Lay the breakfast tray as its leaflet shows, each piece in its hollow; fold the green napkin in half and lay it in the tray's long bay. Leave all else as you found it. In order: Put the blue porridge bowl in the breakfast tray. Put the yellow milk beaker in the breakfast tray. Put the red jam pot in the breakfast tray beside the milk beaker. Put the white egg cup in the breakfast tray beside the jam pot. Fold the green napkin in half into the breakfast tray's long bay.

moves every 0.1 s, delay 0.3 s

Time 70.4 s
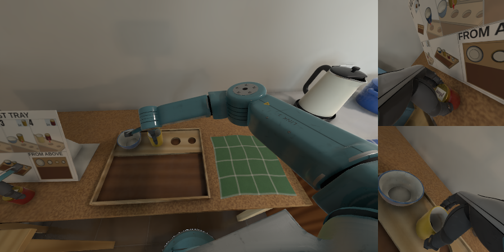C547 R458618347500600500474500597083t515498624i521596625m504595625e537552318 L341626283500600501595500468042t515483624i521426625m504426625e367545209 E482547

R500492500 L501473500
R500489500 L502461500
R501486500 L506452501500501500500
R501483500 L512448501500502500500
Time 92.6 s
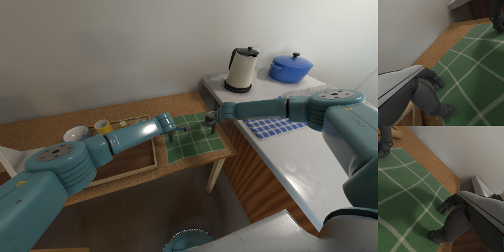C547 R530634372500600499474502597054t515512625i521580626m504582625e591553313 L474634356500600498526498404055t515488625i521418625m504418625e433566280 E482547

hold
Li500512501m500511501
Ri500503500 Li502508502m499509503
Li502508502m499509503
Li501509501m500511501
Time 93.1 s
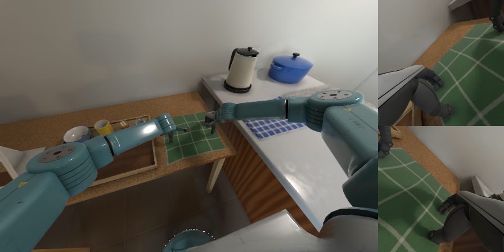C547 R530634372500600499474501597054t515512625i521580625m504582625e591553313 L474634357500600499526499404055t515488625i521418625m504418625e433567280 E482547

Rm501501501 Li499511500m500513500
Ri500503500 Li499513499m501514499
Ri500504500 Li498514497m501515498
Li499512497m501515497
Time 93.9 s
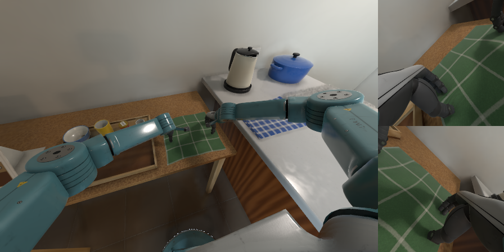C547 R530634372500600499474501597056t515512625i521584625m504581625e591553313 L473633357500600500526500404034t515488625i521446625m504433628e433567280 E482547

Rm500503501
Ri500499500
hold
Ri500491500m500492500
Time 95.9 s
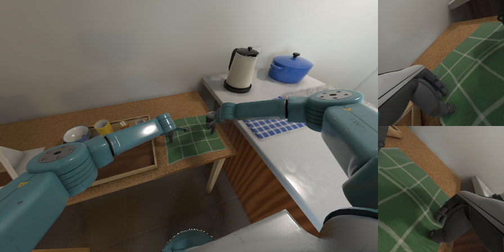C547 R530634372500600498474502597025t516513625i521552624m504553624e591553313 L474634357501600499526498404024t515487625i521448624m504448624e433567280 E482547

R502499496510500502500t500512500m500497501 L501499496510500503500t500488500i500502501m500502502
R502499496508500502500i500497501m500496501 L501500497508500502500t500488500m500503501e492510494
R501501500504500501500t499505500i500494499m500495500 Lt500488500i500504500m500505500
Rt500509499m500498499 L499502501501500500500t500490500i500505499
Rt501517497i499491497m501496498 Lt501489499
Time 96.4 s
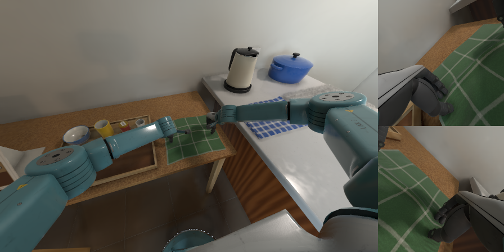C547 R530634371499600505474495596021t516516625i521553626m504552625e593554312 L474634356499600505526505404020t515483625i521448625m504449625e431569279 E482547

Rt501525494i499489495m501494497 Lt501489499
Rt502523494i499489495m501493497 Lt501489499
Rt501517495m500494498
Lt501492498i499503499m500502499
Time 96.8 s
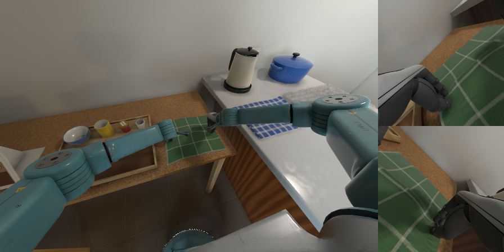C547 R530633371498600508474492596007t515525624i521545624m504548625e595555311 L474633356498600508526508404006t514474625i521453625m504453625e430570278 E482547

Rt503515495i500490495 Lt501485496i499508497m500504498
Lt502479492i498512494m501506496
Lt502478492i498513494m501506497
hold
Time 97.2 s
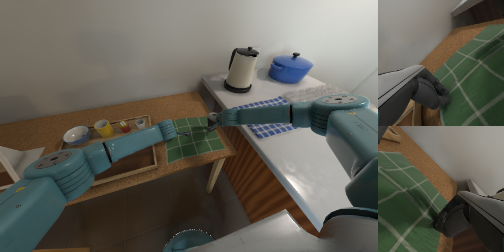C547 R530634371498600508474491596000t513535623i519544623m504544624e595555311 L474633356498600508526508404000t515468625i521453625m504453625e430570278 E482547

hold
hold
hold
R499493501498500500500 L499494500498500500500
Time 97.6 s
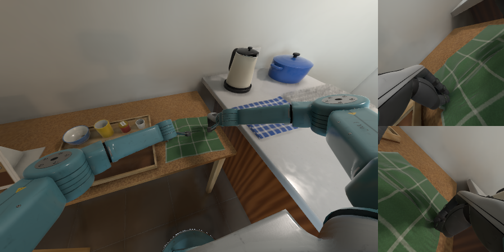C547 R530634371498600508474491596000t513536622i519543623m504543624e595555311 L474633356498600509526509404000t516465624i522454624m505456624e430570278 E482547

R499486501497500499500 L499487500497500500500
R500479500496500499500 L500479501496500499500
R500476500496500499500 L500475501496500499500
R500477501496500499500 L500477501496500499500
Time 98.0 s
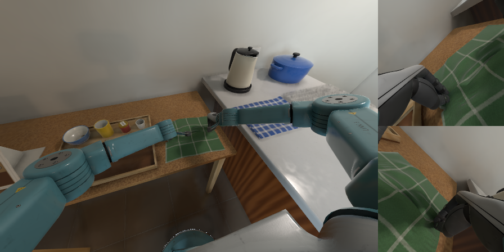C547 R530633371498600507474492596000t513536622i519543623m504543624e595554311 L474633356498600507526508404000t516465624i522454624m505456624e430570278 E482547

R499483501496500499500i500493496m501501498 L500483500496500499500
R500491500i500494497 L500491501
Rt504514496
Rt504510497i501495497m500500499
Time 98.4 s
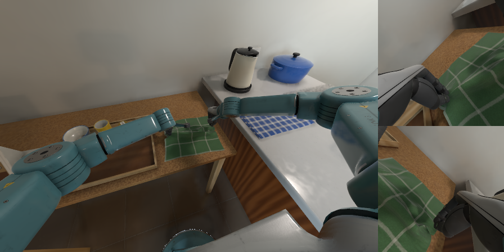C547 R530624371499600503474497596000t513536622i519543623m504543624e595549311 L474625356499600503526503404000t516465624i522454624m505456624e428565280 E482547

Rt503501500i502500500m500502501
Rt502495501i502503501m499503502
R499502498t502493501i501505502m500505502
R497505495t501488502i501515503m499514503
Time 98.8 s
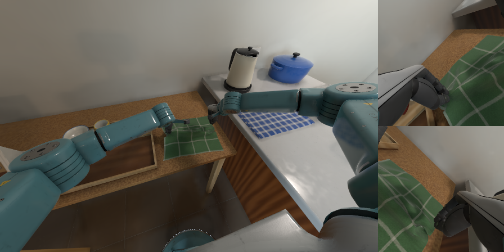C547 R530621371500600500474500597000t513538622i519546624m505546623e595547312 L474621356500600500526500404000t516465624i522454624m505456624e428564280 E482547

R495507492t500484501i501529503m500519501
R494507491t500484501i500525500m500521500
R494507491i500517498
R495507492t500495500m500511499
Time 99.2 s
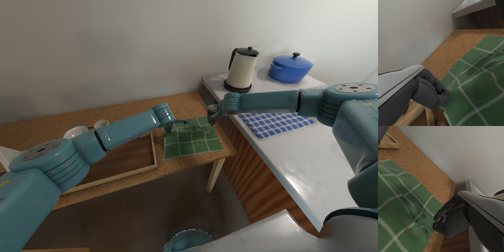C547 R529622370500600500474500597005t515532623i521552626m504553625e595548312 L474621356500600500526500404000t516465624i522454624m505456624e428564280 E482547

R496505494i500502499m500506500
R498503497
hold
hold
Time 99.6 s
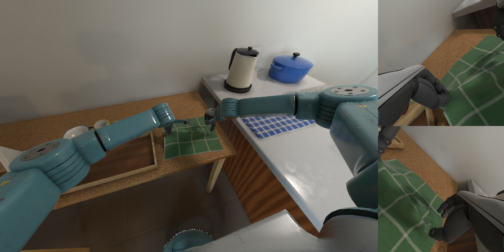C547 R527625366500600500474500597043t515517624i522576625m504573625e595550312 L474621356500600500526500404000t516465624i522454624m505456624e428564280 E482547

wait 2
R500505500
R500510500
R500513500
R500514500
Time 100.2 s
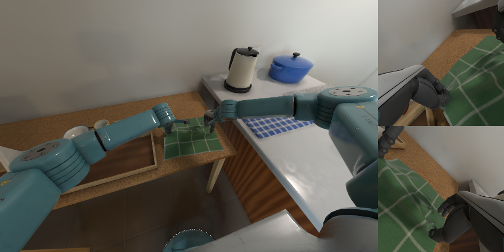C547 R527626366500600500474500597045t515516624i522577625m504577625e594550312 L474621356500600500526500404000t516465624i522454624m505456624e428564280 E482547

R500513500
R500511500
R500507499
hold
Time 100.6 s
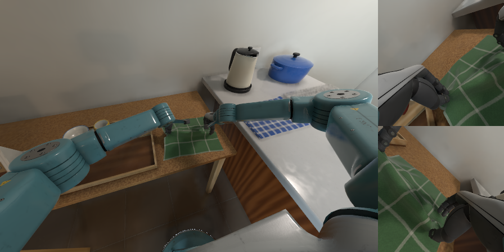C547 R527631366500600500474500597045t515516624i522577625m504577625e593553312 L474621356500600500526500404000t516465624i522454624m505456624e428564280 E482547

hold
hold
hold
Rt500506500i500496500m500495500
hold
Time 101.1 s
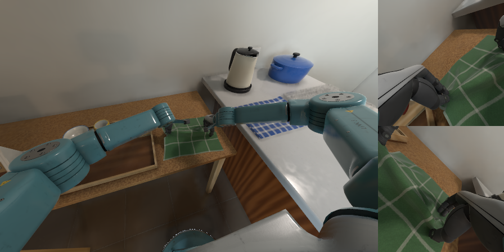C547 R527634365500600500474500597045t515516624i522577625m504577625e593554312 L474621356500600500526500404000t516465624i522454624m505456624e428564280 E482547

Ri500496500m500495500
Rt500504500i500496500m500495500
Rt500503500i500496500m500495500
Rt500503500i500496500m500495500
Rt500503500i500496500m500495500
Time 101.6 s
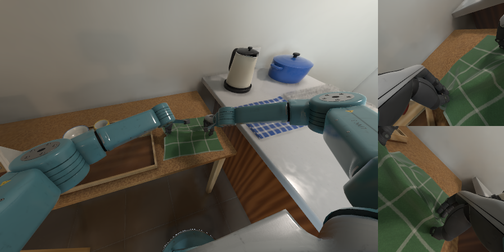C547 R527634365500600500474500597036t515521624i522573625m504572625e593554312 L474621356500600500526500404000t516465624i522454624m505456624e428564280 E482547

Rt500504500i500496500m500495500
Rt500504500i500496500m500495500
Rt500504500i500496500m500495500
Rt500504500i500496500m500495500
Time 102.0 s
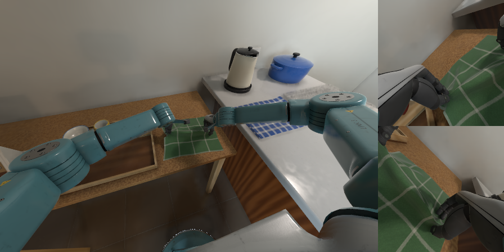C547 R527634365500600500474500597027t515525624i522568625m504566625e593554312 L474621356500600500526500404000t516465624i522454624m505456624e428564280 E482547

Rt500504500i500496500m500495500
Rt500504500i500496500m500494500
Rt500504500i500496500m500494500
Rt500504500i500496500m500494500
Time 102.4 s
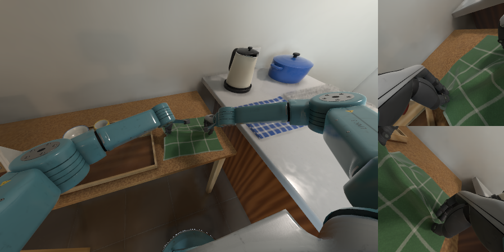C547 R527634365500600500474500597018t515529624i522564625m504560626e593554312 L474621356500600500526500404000t516465624i522454624m505456624e428564280 E482547

Rt500504500i500495500m500494499
Rt500505500i500495500m500494499
Rt500505500i500495500m500494500
Rt500506500i500495500m500496500
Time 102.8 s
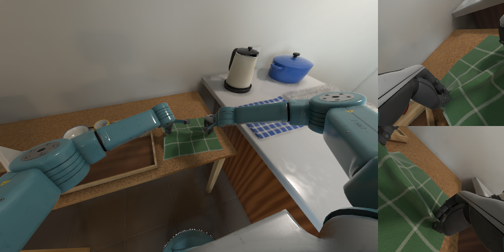C547 R527634365500600500474500597008t515533624i522559625m504554626e593554312 L474621356500600500526500404000t516465624i522454624m505456624e428564280 E482547

Rt500507499i499494499
Rt500503499i499493499
hold
Rt500506499i500495499
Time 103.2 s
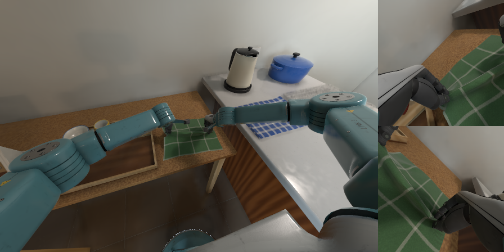C547 R527633366500600500474500597001t515535626i522554626m504549627e593554312 L474621356500600500526500404000t516465624i522454624m505456624e428564280 E482547

Rt500513496i500495497m501495497
Rt501521493i499491496m501493496
Rt502526490i498486494m501490495
Ri498486494
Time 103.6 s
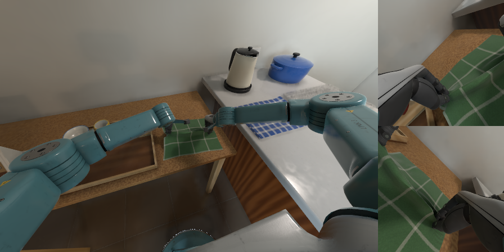C547 R527634365500600500474500597000t515535626i521551626m504549627e593554312 L474621356500600500526500404000t516465624i522454624m505456624e429564280 E482547

hold
Ri500486494
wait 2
R501494501500501500500 L499500500500501500500
R502486501500503500500e502490501 L498500499500503500500
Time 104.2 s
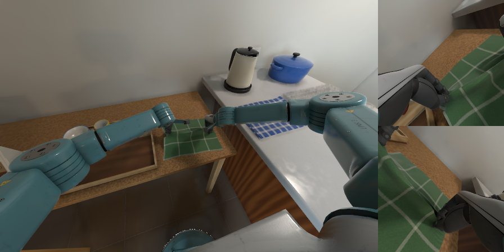C547 R527633365500600500474500597000t515536625i520551626m504549627e593554312 L474621356500600500526500404000t516465624i522454624m505456624e429564280 E482547

R502480501500504500500 L497501499500504500500
R503479500500504500500 L497501499500505500500
R503481500500504500500 L497502500500504500500
R503484500500503500500 L498501500500503500500
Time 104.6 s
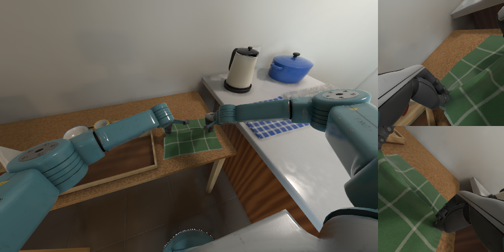C547 R527631366500600500476500597000t515536625i520551626m504550627e593552312 L473621356500600500525500403000t516465624i522454624m505456624e428564280 E482547

R501491500
hold
R501500501
hold
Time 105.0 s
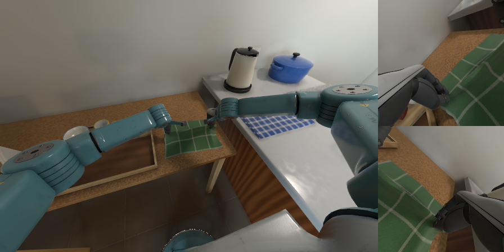C547 R528622366500600500481500598000t515536625i520551626m504550627e595549312 L473622356500600500519500402000t516465624i522454624m505456624e426564279 E482547

hold
R501494500 L499494500
R501486500 L499486500
R501475500 L499474500e494484503
R501467500 L499466500
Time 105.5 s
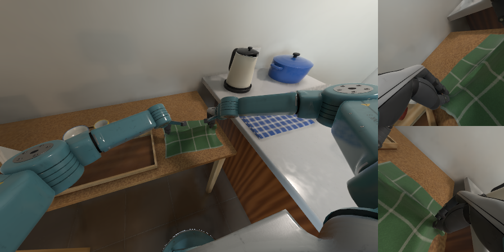C547 R528622366500600500481500598000t515536625i520551626m504550627e595548312 L473622355500600500519500402000t516465624i522454624m505456624e425564279 E482547

R501462501 L499461500
R500460501 L498460500
R501460500 L498460500
R501464500 L499464500
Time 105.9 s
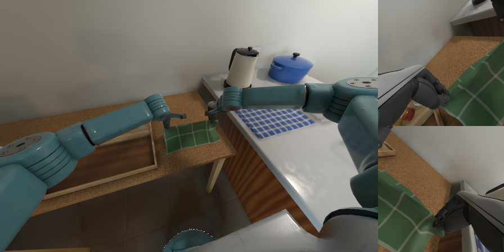C547 R528610366500600500481500598000t515536625i520551626m504550627e597544311 L473611356500600500519500402000t516465624i522454624m505456624e424559281 E482547

R501473500 L500472500
R501481501 L500481500e500487502
R501490501
L499497500
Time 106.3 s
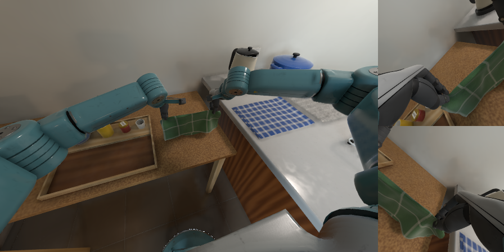C547 R528595366500600500481500598000t515536625i520551626m504550627e599538310 L473595356500600500519500402000t516465624i522454624m505456624e422552282 E482547

hold
hold
hold
hold
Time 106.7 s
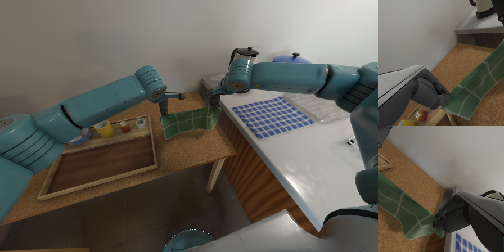C547 R528591366500600500481500598000t515536625i520551626m504550627e599536310 L473591356500600500519500402000t516465624i522454624m505456624e422549282 E482547

B500501500
B498507500
R500501500 B493518500
B487531500
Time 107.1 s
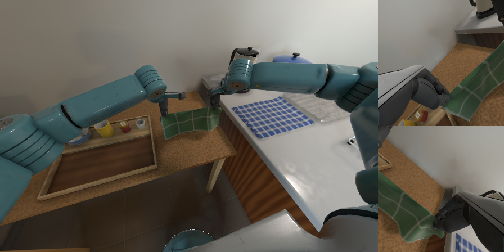C547 R528591366500600500481500598000t515536625i520551626m504550627e599536310 L473591356500600500519500402000t516465624i522454624m505456624e422548282 E482547

B483542500
B480550500
B478555501
B477556501
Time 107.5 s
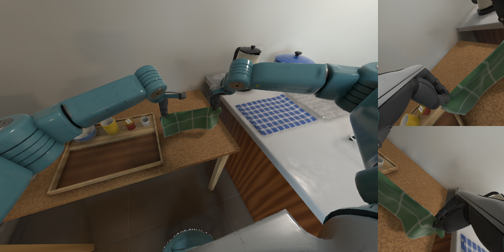C547 R528591366500600500481500598000t515536625i520551626m504550627e601536311 L472591356500600500519500402000t516465624i522454624m505456624e424548284 E482547

B478554500
B481549500
B484541500
B488530500
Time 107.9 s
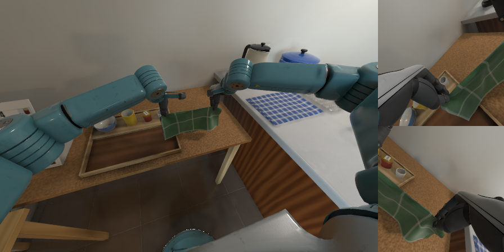C547 R528591366500600500481500598000t515536625i520551626m504550627e602536312 L473591356500600500519500402000t516465624i522454624m505456624e425548285 E482547

B493517500
hold
L501501501
hold
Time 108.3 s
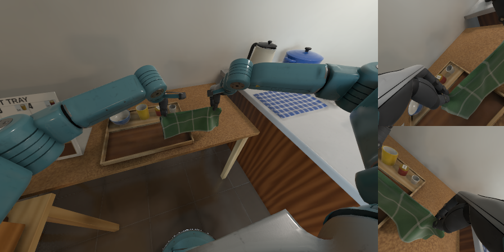C547 R528591366500600500481500598000t515536625i520551626m504550627e600536311 L473591356500600500519500402000t516465624i522454624m505456624e423548284 E482547

hold
hold
hold
hold
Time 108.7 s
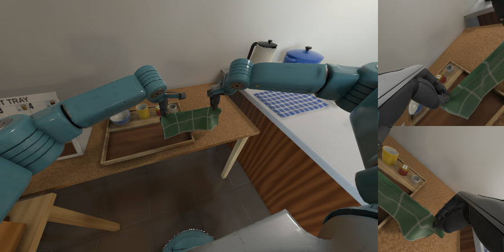C547 R528591366500600500481500598000t515536625i520551626m504550627e599536310 L473591355500600500519500402000t516465624i522454624m505456624e422548282 E482547

R500500500 L500500500
hold
hold
hold
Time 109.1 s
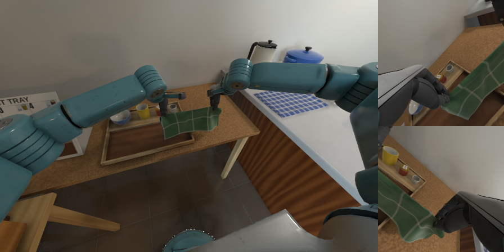C547 R528591366500600500481500598000t515536625i520551626m504550627e599536310 L473591356500600500519500402000t516465624i522454624m505456624e422548282 E482547

hold
hold
hold
hold
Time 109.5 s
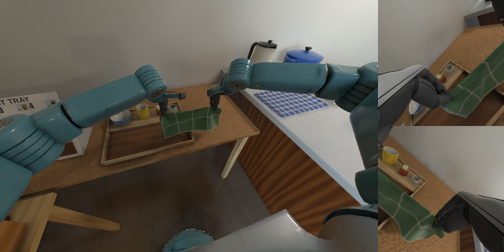C547 R528591366500600500481500598000t515536625i520551626m504550627e599536310 L473591356500600500519500402000t516465624i522454624m505456624e422548282 E482547

hold
R494501494500499500500 L494501492
R487502487 L486502483500499500500
R477503478500498500500 L477503473500497500500
